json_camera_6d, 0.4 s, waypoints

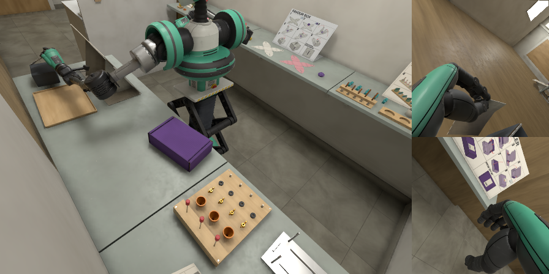R -192 -675 1418, -44 45 78, -69 38 -61, 62, tips 15 8 124, 21 85 126, 4 86 125, -12 85 122, -27 88 109. L -840 -439 1121, -78 -26 56, 15 80 58, 0, tips 15 -40 124, 24 -51 125, 6 -52 125, -10 -41 58, -22 -42 52. Base. Camera 1574, 11 -68 -73
{"right": {"position": [-0.192, -0.675, 1.418], "rotation": [0.569, 0.809, -0.146, -0.695, 0.379, -0.611], "gripper": 0.062, "thumb": [0.015, 0.008, 0.124], "index": [0.021, 0.085, 0.126], "middle": [0.004, 0.086, 0.125], "ring": [-0.012, 0.085, 0.122], "little": [-0.027, 0.088, 0.109]}, "left": {"position": [-0.840, -0.439, 1.121], "rotation": [0.601, -0.543, 0.587, 0.153, 0.799, 0.582], "gripper": 0.000, "thumb": [0.015, -0.040, 0.124], "index": [0.024, -0.051, 0.125], "middle": [0.006, -0.052, 0.125], "ring": [-0.010, -0.041, 0.058], "little": [-0.022, -0.042, 0.052]}, "base": [0.000, 0.000, 0.000]}

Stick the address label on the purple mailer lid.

{"right": {"position": [-0.192, -0.675, 1.418], "rotation": [0.569, 0.809, -0.146, -0.695, 0.379, -0.611], "gripper": 0.062, "thumb": [0.015, 0.008, 0.124], "index": [0.021, 0.084, 0.126], "middle": [0.004, 0.086, 0.125], "ring": [-0.012, 0.086, 0.122], "little": [-0.027, 0.087, 0.109]}, "left": {"position": [-0.838, -0.471, 1.080], "rotation": [0.601, -0.546, 0.584, 0.023, 0.742, 0.670], "gripper": 0.000, "thumb": [0.016, -0.046, 0.121], "index": [0.023, -0.048, 0.124], "middle": [0.006, -0.049, 0.123], "ring": [-0.010, -0.042, 0.057], "little": [-0.022, -0.042, 0.052]}, "base": [0.000, 0.000, 0.000]}
